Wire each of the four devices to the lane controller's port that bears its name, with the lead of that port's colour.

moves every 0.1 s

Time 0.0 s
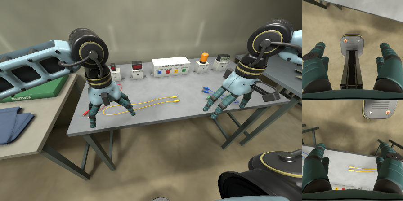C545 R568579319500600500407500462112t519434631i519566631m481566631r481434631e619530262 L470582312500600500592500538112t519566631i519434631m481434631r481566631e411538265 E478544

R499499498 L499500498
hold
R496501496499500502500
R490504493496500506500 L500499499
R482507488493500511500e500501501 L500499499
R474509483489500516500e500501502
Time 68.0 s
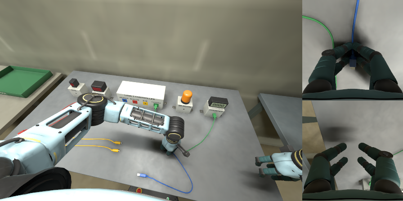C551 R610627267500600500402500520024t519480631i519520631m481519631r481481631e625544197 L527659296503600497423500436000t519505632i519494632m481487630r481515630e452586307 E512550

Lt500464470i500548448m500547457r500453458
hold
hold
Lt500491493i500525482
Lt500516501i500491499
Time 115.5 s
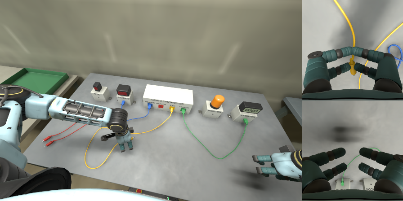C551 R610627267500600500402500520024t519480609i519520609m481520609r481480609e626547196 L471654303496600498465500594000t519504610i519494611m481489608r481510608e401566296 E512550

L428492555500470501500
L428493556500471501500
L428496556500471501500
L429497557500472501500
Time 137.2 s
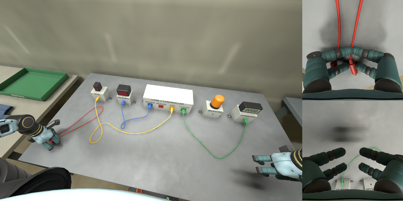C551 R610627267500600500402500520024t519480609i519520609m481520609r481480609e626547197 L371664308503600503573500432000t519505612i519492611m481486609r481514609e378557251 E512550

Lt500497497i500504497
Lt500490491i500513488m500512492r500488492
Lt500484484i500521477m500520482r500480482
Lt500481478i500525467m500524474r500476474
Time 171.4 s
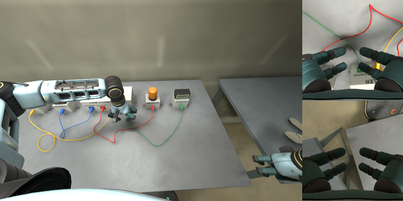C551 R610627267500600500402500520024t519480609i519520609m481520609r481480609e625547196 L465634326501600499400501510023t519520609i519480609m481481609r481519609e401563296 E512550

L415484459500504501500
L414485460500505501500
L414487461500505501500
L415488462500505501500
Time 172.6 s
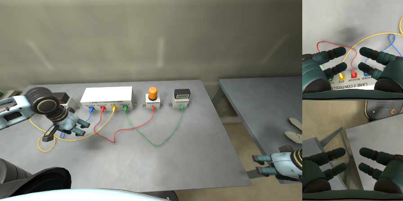C551 R610627267500600500402500520024t519480609i519520609m481520609r481480609e626547197 L420628305500600500402500520023t519520609i519480609m481481609r481519609e378553244 E512550

hold
hold
hold
hold
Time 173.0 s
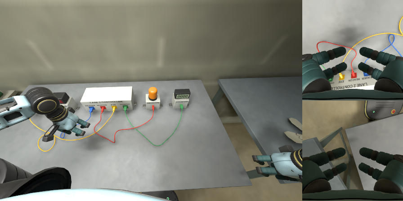C551 R610627267500600500402500520024t519480609i519520609m481520609r481480609e626547197 L420628306500600500402500520023t519520609i519480609m481481609r481519609e378553245 E512550

hold
hold
hold
hold
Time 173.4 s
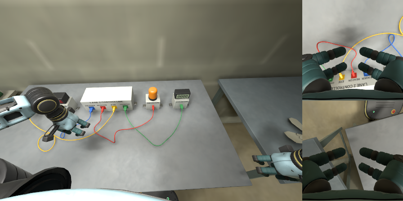C551 R610627267500600500402500520024t519480609i519520609m481520609r481480609e626547197 L420628305500600500402500520023t519520609i519480609m481481609r481519609e378553244 E512550

done
